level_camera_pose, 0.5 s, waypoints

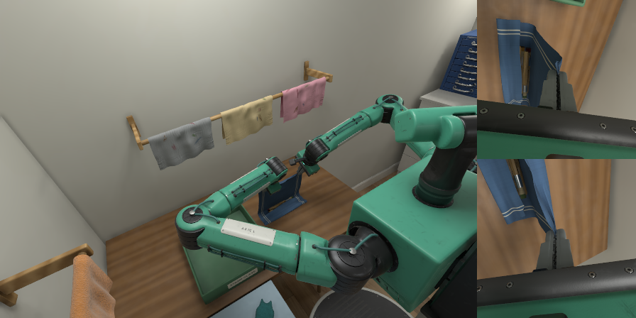R 198 766 874, -23 88 42, -41 -47 78, 2. L 20 760 776, -21 88 42, -41 -47 78, 2. Base. Camera 1730, -8 60 80, 99 13 0
R549692469477588542459453578002 L505690444479588542459453578002 B500500500

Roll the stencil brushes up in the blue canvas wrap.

R550689467477588542459453578003 L506688442478588542459453578003
